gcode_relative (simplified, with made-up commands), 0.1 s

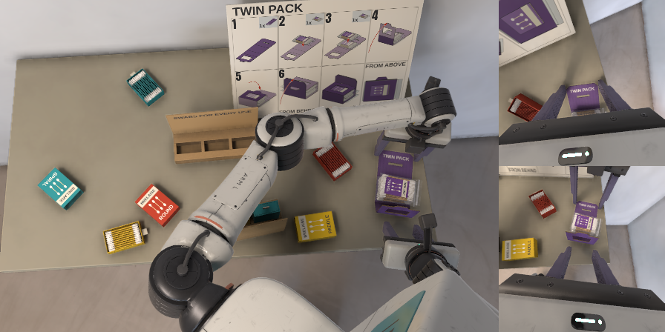R 427 5 72, 41 28 -87, 56 -83 0, 52. L 590 113 12, 0 0 -100, 53 -85 0, 81. Base. Camera 71 115 1147, 22 20 -95, 65 -76 -1

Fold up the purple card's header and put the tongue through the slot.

T1 G91 G1 X5.1 Y4.7 Z2.2 A0.0 B0.0 C-0.4 S51.5
T2 G91 G1 X-0.1 Y0.0 Z-0.3 A-0.2 B0.1 C0.0 S78.2
